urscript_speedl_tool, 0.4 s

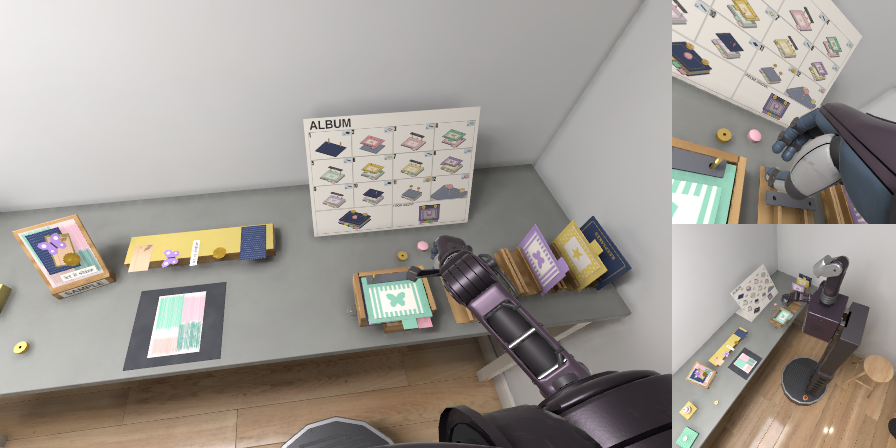R 209 610 342, -1 99 13, 26 -13 96, 15, tips 13 27 103, 20 55 105, 5 55 104, -8 34 55, -18 33 49. Base. Camera 1576, 0 81 59, 100 0 0

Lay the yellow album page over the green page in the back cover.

speedl(in_tool([-0.211, 0.087, -0.047, -0.17, 0.06, 0.85]), a=5)
rq_move(207)
set_thumb([0.000, -0.004, 0.002])
set_index([0.000, 0.001, 0.000])
set_middle([0.001, -0.001, 0.002])
set_ring([0.000, 0.000, 0.001])
set_little([0.000, 0.000, 0.001])
set_base([0.000, 0.000, 0.000])
